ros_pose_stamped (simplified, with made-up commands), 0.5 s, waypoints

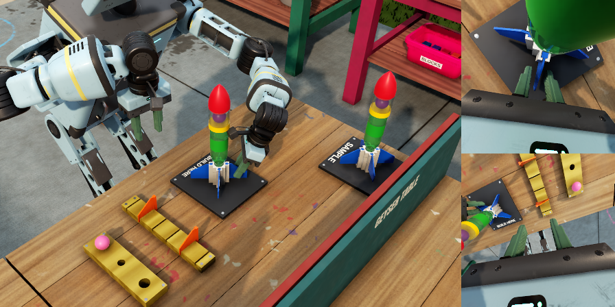R 461 -271 322, 0 0 -100, -23 -97 0, 44. L 543 -16 54, -30 -27 -91, -65 76 -1, 24. Base. Camera 1185 -928 1105, -44 60 -66, 80 61 2
right_pose: {position: {x: 0.4614, y: -0.2712, z: 0.3217}, orientation: {x: 0.993, y: -0.117, z: -0.001, w: 0.001}}
right_gripper: {position: 0.0435}
left_pose: {position: {x: 0.5431, y: -0.0163, z: 0.0537}, orientation: {x: 0.335, y: -0.919, z: 0.075, w: 0.193}}
left_gripper: {position: 0.0245}
base: {forward: 0.0000, left: 0.0000, turn_left: 0.000}

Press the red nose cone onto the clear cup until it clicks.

right_pose: {position: {x: 0.4613, y: -0.2709, z: 0.3219}, orientation: {x: 0.993, y: -0.117, z: -0.002, w: 0.000}}
left_pose: {position: {x: 0.5791, y: 0.0144, z: 0.1238}, orientation: {x: 0.335, y: -0.919, z: 0.075, w: 0.193}}
